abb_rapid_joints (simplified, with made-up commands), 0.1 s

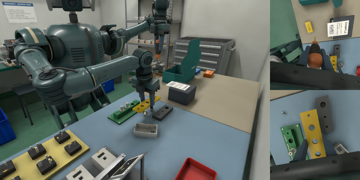R joints 79 11 -78 88 -97 87 -15, 444 58 83, -2 22 -98, 100 2 -1, 41. L joints 138 70 -108 119 -62 106 121, 331 304 270, 0 -1 -100, 94 -34 0, 29. Torso joints 344. Base. Camera 775 -405 413, -59 68 -43, 76 65 -1
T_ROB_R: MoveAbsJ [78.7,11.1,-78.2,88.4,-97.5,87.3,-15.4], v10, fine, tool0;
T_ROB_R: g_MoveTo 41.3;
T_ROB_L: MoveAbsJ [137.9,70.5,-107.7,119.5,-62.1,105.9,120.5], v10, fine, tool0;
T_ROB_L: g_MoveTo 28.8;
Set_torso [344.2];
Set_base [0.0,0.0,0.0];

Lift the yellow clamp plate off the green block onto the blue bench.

T_ROB_R: MoveAbsJ [79.9,5.8,-78.2,75.4,-97.3,86.2,-22.9], v600, fine, tool0;
T_ROB_R: g_MoveTo 31.4;
T_ROB_L: g_MoveTo 0.0;
Set_base [-0.2,-0.1,0.0];
